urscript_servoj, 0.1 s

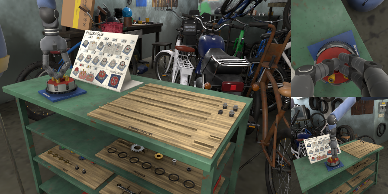R joints 99 2 -121 92 -59 7 54, 716 142 108, 1 0 -100, -58 82 0, 0, tips 0 -10 176, 15 7 176, -15 9 176. Torso joints 785. Base. Camera -170 -511 403, 90 24 -37, 25 -97 0
servoj([1.7272, 0.0345, -2.1147, 1.6063, -1.0246, 0.1277, 0.9497])
rq_move(255)
set_thumb([0.000, -0.010, 0.176])
set_index([0.015, 0.007, 0.176])
set_middle([-0.015, 0.009, 0.176])
set_torso([0.785])
set_base([0.000, 0.000, 0.0000])

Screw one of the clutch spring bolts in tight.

servoj([1.6911, 0.0501, -2.0683, 1.5975, -1.0750, 0.0964, 1.3001])
set_thumb([0.000, -0.010, 0.175])
set_index([0.015, 0.005, 0.175])
set_middle([-0.015, 0.008, 0.177])
set_torso([0.781])
set_base([0.000, 0.000, 0.0003])
